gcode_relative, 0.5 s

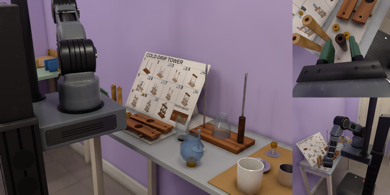R 273 312 106, 60 -62 -50, -72 -69 0, 38. Base. Camera -277 -985 588, 49 81 -33, 85 -52 -2

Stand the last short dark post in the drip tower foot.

G91 G1 X14.6 Y-16.3 Z-12.0
